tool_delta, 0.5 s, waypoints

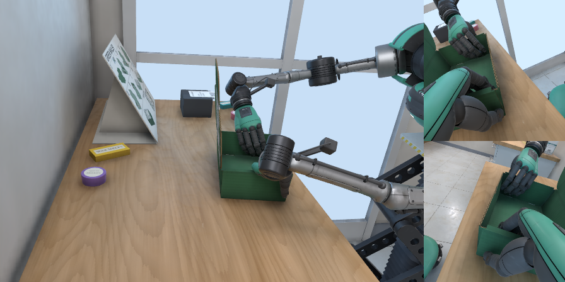R 183 426 925, 39 91 -15, -4 -15 -99, 6, tips 17 35 124, 20 55 125, 4 56 126, -13 56 122, -28 58 110. L 202 422 694, 33 92 21, 14 17 -98, 14, tips 15 -39 124, 20 -66 124, 4 -69 125, -13 -68 121, -26 -82 108. Base. Camera 454, 3 41 91, 100 -8 0

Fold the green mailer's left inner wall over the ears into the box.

R497495521500504502494t499506499i500497499m500499500r500499499l501500500 L497507521500507496486t501494498i501501500m500500499r500500500l499502501 B500500500
